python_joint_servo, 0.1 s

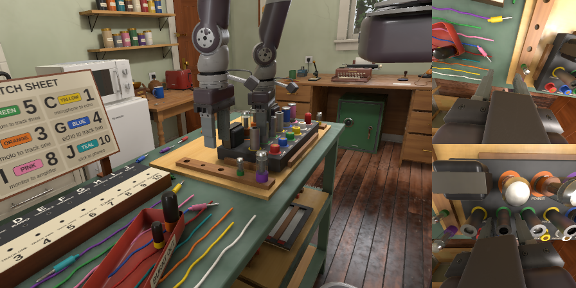R joints -32 53 32 78 0 17 21, 401 23 101, 0 0 -100, 20 -98 0, 46. L joints 15 42 29 99 2 9 -16, 401 277 153, 1 0 -100, -1 -100 0, 46. Torso joints 919. Base. Camera 48 767 372, 55 -75 -36, -82 -57 -6
right.servo_j([-0.557, 0.931, 0.557, 1.363, -0.003, 0.290, 0.361])
right.gripper.move(0.046)
left.servo_j([0.253, 0.738, 0.498, 1.735, 0.028, 0.162, -0.286])
left.gripper.move(0.046)
torso.move(0.919)
base.move(0.000, 0.000, 0.000)

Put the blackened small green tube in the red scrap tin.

right.servo_j([-0.559, 0.940, 0.558, 1.357, -0.003, 0.283, 0.363])
left.servo_j([0.254, 0.738, 0.498, 1.735, 0.028, 0.162, -0.287])
